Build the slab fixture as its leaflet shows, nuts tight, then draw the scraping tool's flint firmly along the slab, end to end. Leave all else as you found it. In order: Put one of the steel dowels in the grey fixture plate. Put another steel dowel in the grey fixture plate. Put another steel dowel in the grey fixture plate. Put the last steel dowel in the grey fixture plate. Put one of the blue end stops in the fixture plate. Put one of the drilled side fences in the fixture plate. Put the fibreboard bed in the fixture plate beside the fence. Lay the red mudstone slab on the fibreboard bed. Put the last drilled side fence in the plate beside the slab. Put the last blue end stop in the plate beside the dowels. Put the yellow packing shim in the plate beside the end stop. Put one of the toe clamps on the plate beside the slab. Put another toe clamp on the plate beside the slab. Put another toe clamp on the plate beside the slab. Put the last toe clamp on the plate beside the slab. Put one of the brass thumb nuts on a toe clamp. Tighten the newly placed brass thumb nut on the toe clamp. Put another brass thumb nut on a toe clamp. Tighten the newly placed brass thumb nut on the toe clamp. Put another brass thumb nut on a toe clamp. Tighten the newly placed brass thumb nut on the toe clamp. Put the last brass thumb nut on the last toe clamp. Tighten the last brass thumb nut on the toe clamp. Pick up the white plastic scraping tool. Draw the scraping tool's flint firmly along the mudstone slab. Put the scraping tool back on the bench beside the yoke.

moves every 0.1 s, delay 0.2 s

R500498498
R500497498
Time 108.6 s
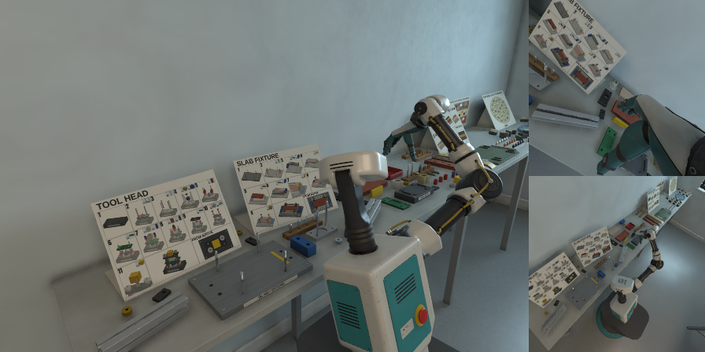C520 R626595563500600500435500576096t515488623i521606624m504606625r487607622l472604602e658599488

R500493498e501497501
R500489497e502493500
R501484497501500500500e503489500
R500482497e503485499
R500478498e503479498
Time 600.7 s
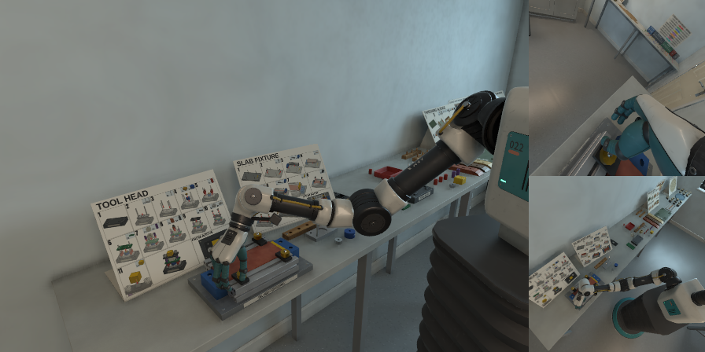C520 R473638438500600500439500421031t525527623i524573626m506573626r490540566l478539559e563596449

R505501516t489494501
R511500512t492489502
R515499505t497490501
R515497498t502494501
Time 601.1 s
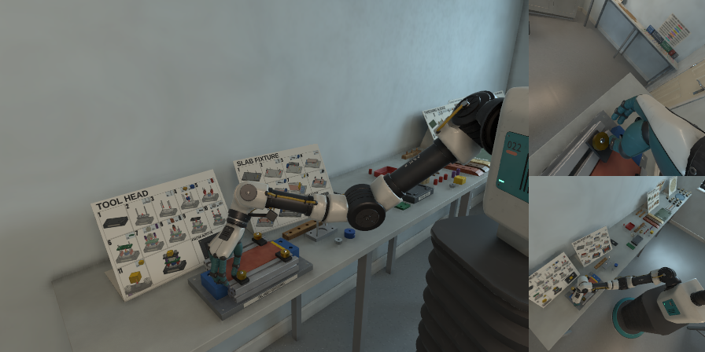C520 R472639444500600500439500420030t511528623i524573626m506573626r490540566l478539559e562594451

R514498492t505497501
R510498488t506499500
R507499485t507502500
R502498484t507505500
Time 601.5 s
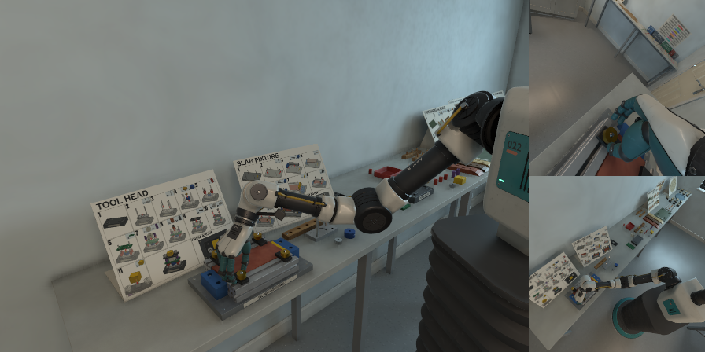C520 R478639444500600501439500420040t509517625i524573626m506573626r490540566l478539559e567598454

R497498484t506508499
R491498488t504509499
R488498493t500509499
R487498500t498505500
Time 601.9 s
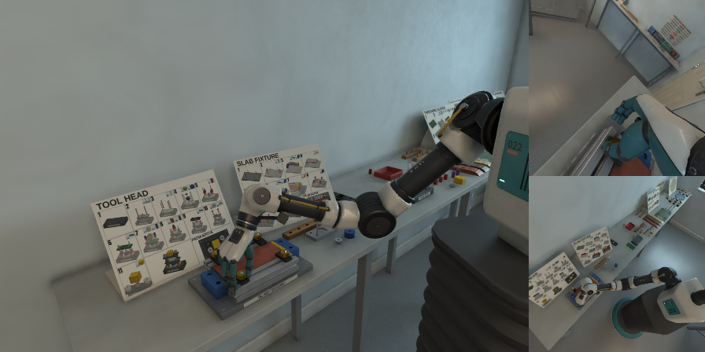C520 R478639439500600500439500420040t519517625i524573626m506573626r490540566l478539559e569600450

R488497507t495503500
R491498512t494500500
R495499515t493497500
R500500517t492493501
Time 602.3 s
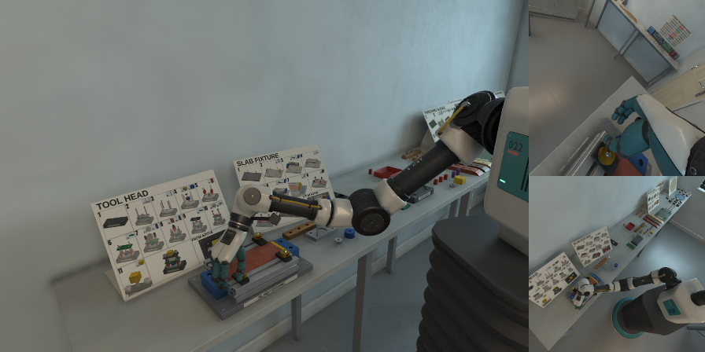C520 R473638439500600500439500420028t521529623i524573626m506573626r490540566l478539559e563595449

R506500515t494490501
R511500512t494486502
R515500505t498486502
R516499498t501490501
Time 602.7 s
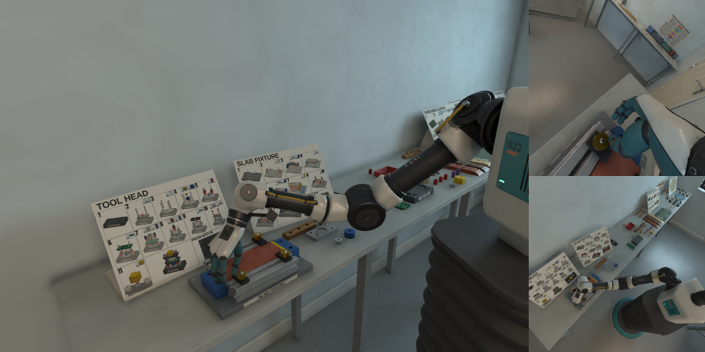C520 R472638444500600500439500420029t512529623i524573626m506573626r490540566l478539559e563594451

R515498497t503494500
R512499501t503502500
R509500505t503505500
hold
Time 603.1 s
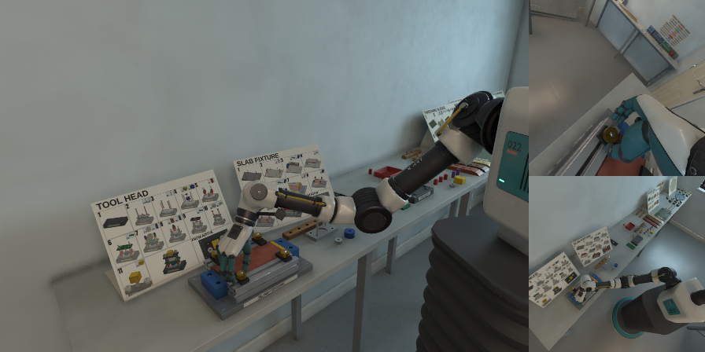C520 R478639445500600500439500420042t513516624i524573626m506573626r490540566l478539559e569599455

hold
R501498499
Rt501501500
hold
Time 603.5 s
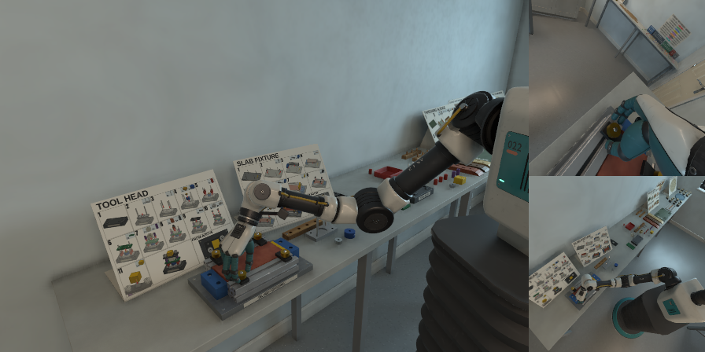C520 R479639446500600500439500420037t514521625i524573626m506573626r490540566l478539559e569599456

R498497495
R494497491
R496496487
R502497486
R504498484
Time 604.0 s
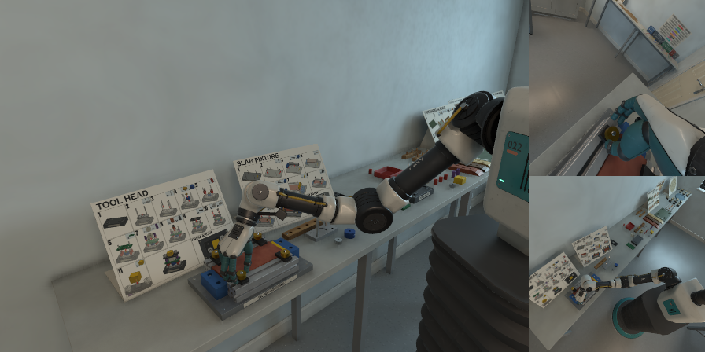C520 R478639444500600500439500420039t515519625i524573626m506573626r490540566l478539559e568599454

R501498483t502507499
R495498485t503510499
R490498489t501512499
R487498496t499513499
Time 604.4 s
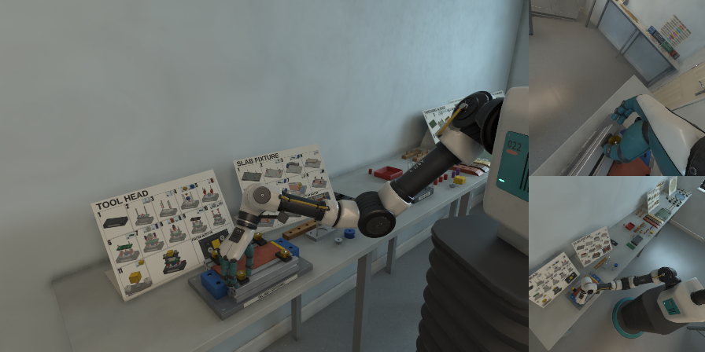C520 R478639439500600500439501421043t517514625i524573626m506573626r490540566l478539559e568600450

R485498502t496513498
R487498510
R491498514t493502499
R498499515t495498500
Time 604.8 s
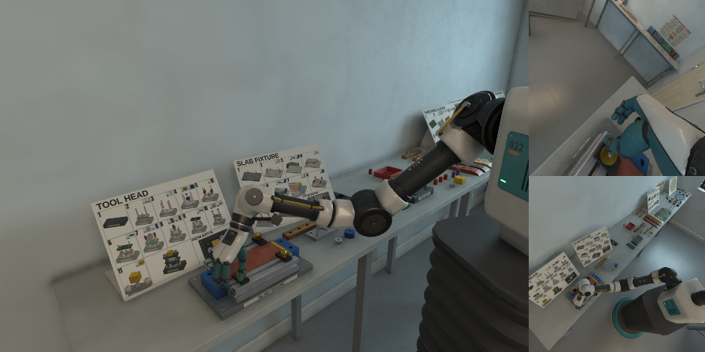C520 R474638438500600500439500420030t519528623i524573626m506573626r490540566l478539559e565597448

R504499513t496495501
R509498509t499493501
R512498506t501492502
R514499500t502491502
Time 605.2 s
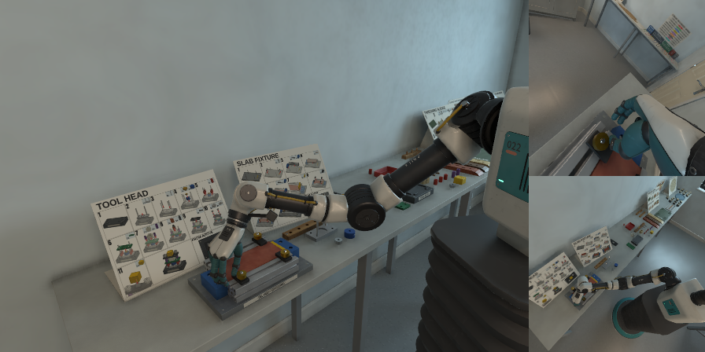C520 R472639444500600500439500420028t512530623i524573626m506573626r490540566l478539559e562594451

R515499495t504493502
R514499490t506494501
R511498486t507498501
R504497483t507502500
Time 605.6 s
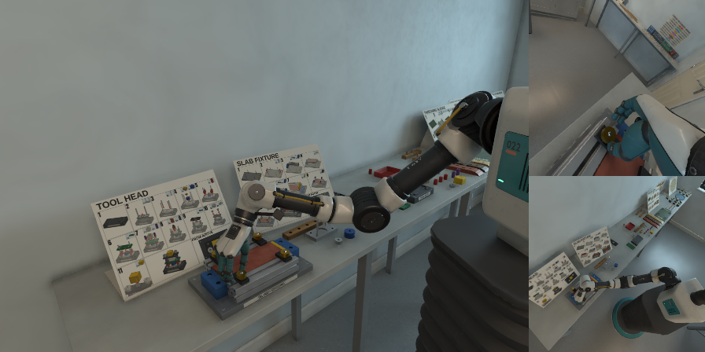C520 R477639444500600500439500420041t511517625i524573626m506573626r490540566l478539559e568599454

R499498483
R493498487t502506499
R490498492t500506499
R488498498t498507499
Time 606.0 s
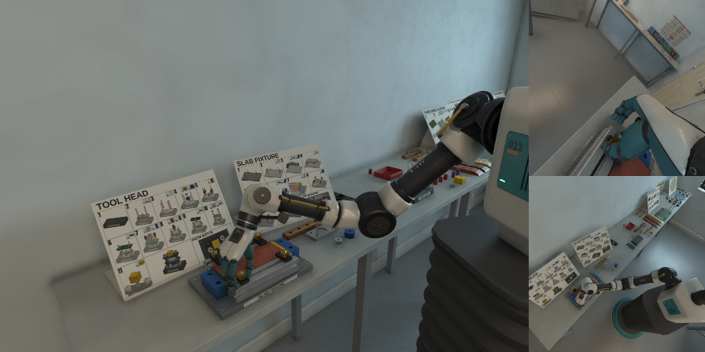C520 R478639439500600500439500420042t518516625i524573626m506573626r490540566l478539559e569600451

R488498504t497504499
R489498509t493505499
R490498513t491505499
R493498517
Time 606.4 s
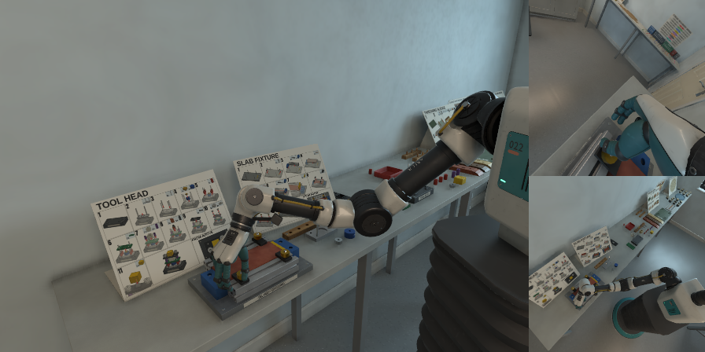C520 R475639438501600500439500421039t526519624i524573626m506573626r490540566l478539559e565597448

R496497519t484503500
R501497518t480500501
R505497515t476497502
R508497512t473493502
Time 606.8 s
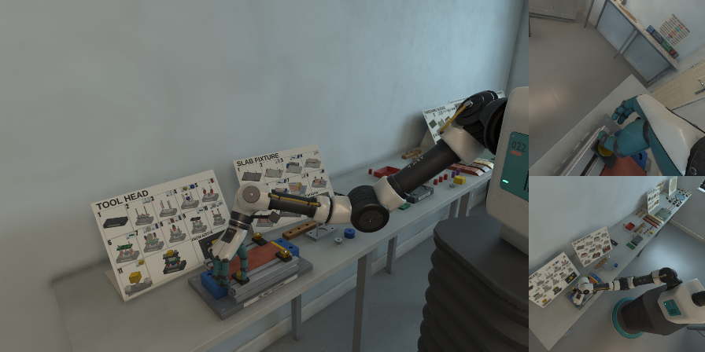C520 R474639441501600499439500421030t535528622i524573626m506573626r490540566l478539559e563595450

R510498509t471488502
R511498511t471484501
R510499516t471480501
R507499517t469476500
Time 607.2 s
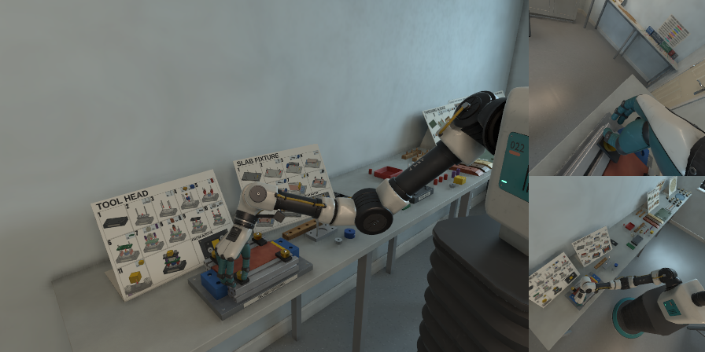C520 R477639441500600499439499421021t526536622i524573626m506573626r490540566l478539559e567598453

Rt468472500
Rt475483496
Rt510501501
Rt520509503
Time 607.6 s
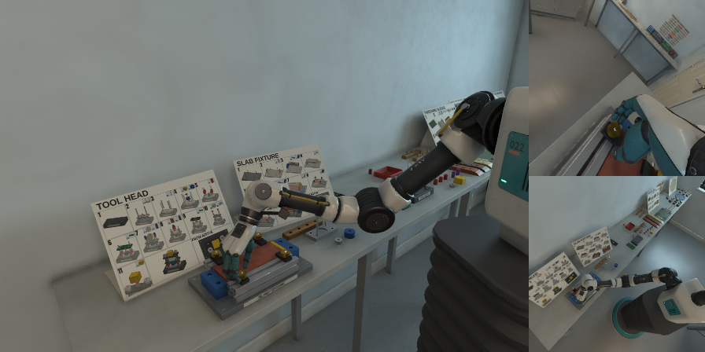C520 R479639447500600500439500421044t495513622i524573626m506573626r490540566l478539559e570599456

R502497496t519511503
Rt510507501
R503498498
hold
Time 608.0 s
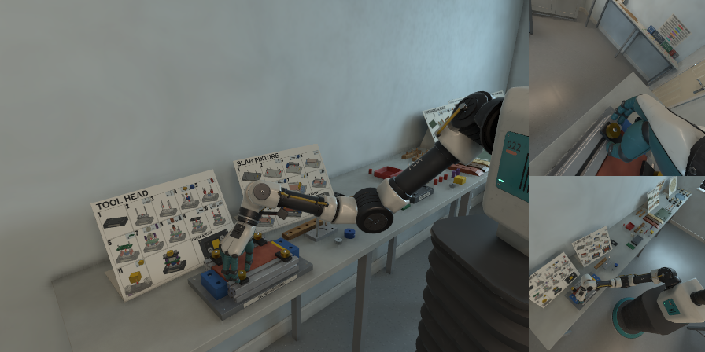C520 R479639446500600500439500420038t514520625i524573626m506573626r490540566l478539559e570599456

hold
hold
R501498498
hold
